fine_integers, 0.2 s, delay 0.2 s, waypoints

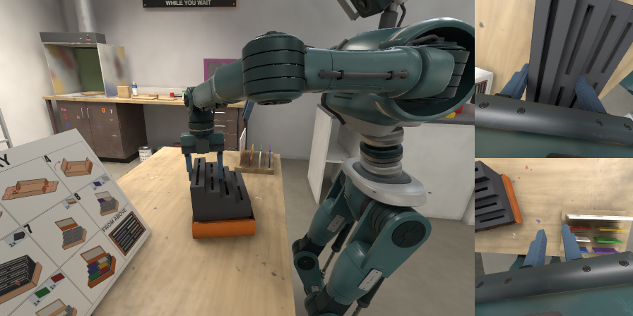R 383 -164 239, 28 4 -96, 16 -99 1, 26. L 486 102 116, -6 3 -100, -98 -17 6, 69. Base. Camera 372 702 399, 4 -93 -36, -100 -5 2
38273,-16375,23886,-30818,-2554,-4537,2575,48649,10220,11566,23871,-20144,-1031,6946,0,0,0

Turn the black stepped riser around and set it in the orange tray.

38268,-16239,23861,-30849,-2579,-4519,2575,48510,10340,10974,23826,-20184,-800,5846,-4,20,9
